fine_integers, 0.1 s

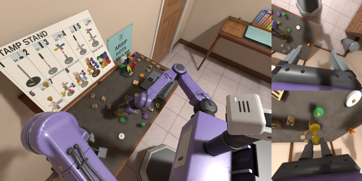R 537 -88 883, 65 17 -74, -25 97 0, 27. L 492 252 1197, 0 0 -100, 0 100 0, 94. Base. Camera 329 271 1673, 18 -55 -81, -91 -41 8
53686,-8785,88320,-2969,23889,1176,2712,49213,25183,119666,2,-31410,4,9400,0,0,0

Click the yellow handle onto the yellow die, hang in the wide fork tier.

54863,-16255,88705,-455,24038,204,0,49213,25196,119653,0,-31414,-5,9400,21,0,6
